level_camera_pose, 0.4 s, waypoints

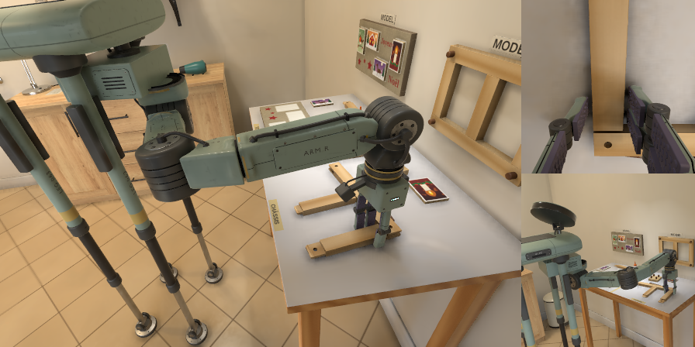R 188 454 403, 1 100 0, -24 0 97, 42. Base. Camera 478, -6 58 81, 99 10 0
R547614351501600500476500597042 B500500500

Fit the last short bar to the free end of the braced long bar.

R545605357501600500476500597042
